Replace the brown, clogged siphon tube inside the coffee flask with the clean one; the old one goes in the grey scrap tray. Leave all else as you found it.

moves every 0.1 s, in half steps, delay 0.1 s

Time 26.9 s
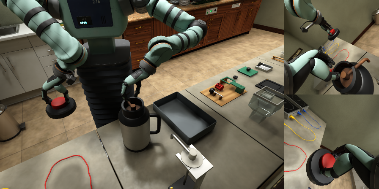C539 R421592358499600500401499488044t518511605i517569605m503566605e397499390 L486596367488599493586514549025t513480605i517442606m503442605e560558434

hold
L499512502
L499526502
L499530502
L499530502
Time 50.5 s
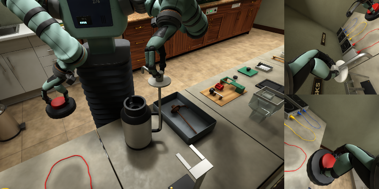C539 R421592358499600500401499488044t517511605i515569605m502567605e397499390 L507552346512596473563514577015t513474604i518446605m503446604e557549424

L437452576e510468498
L437464576e507466496
L437474576e505468495
L445486568e500476494
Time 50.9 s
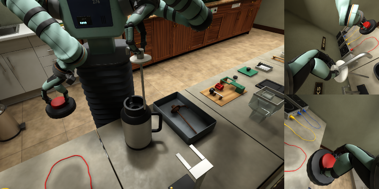C539 R421592358499600500401499488044t517511605i515569605m502567605e397499390 L495545360512595473563514577015t513474604i518446605m503446604e558543424

L461492549e499480494
Rt500544483i502470492m501484496 L475496531e499488496
Le497496497
L495496503500500500500
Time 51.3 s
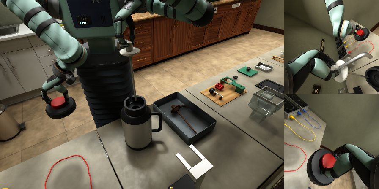C539 R421592358499600500401499488044t517511605i516569605m502567605e398499390 L488544369512596473563514577015t513474604i518446605m503446604e559539423

hold
hold
hold
Rt504544483i500471492
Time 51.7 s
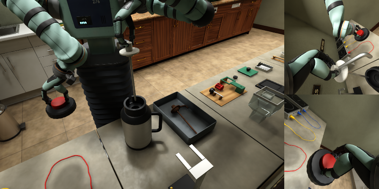C539 R421592358499600500401499488044t515511605i518569605m502567605e397499390 L488544369512596473563514577015t513474604i518446605m503446604e559538422

hold
hold
L497518503504498501500
L497540505507498502500
